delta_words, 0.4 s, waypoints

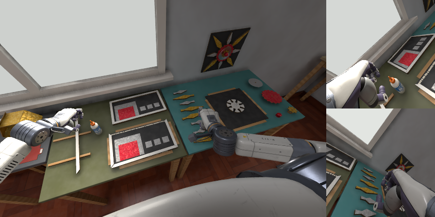R 183 554 369, -2 91 42, -5 -42 91, 15, tips 17 26 106, 17 68 108, 7 43 74, -10 41 66, -21 39 59. L -406 560 358, 5 97 24, -3 24 -97, 15, tips 17 -26 106, 17 -68 107, 7 -43 74, -9 -40 66, -21 -39 59. Base. Camera 726, 0 78 62, 100 0 0

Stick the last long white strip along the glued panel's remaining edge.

R right 0t500500500i500501500m500500500r500500500l500500500 L left 25 down 22 away 28 ccw 26 tipright 8 open 1t500500500i500501500m500500500r500500500l500500500 B500500500
